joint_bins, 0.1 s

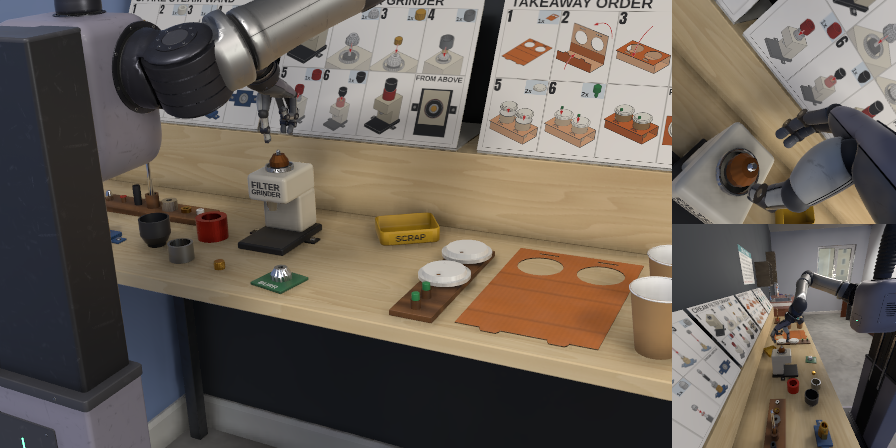R joints 115 33 60 121 60 66 -82, 475 -18 204, 0 0 -100, 100 -1 0, 51, tips 12 8 104, 20 71 105, 6 71 105, -8 34 55. Torso joints 827. Base. Camera -827 -889 603, 81 47 -35, 49 -87 -5

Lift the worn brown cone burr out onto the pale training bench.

124 126 125 127 122 126 132 139 129 131 128 128 127 128 128 129 128 128 128 128 128 128 128 128
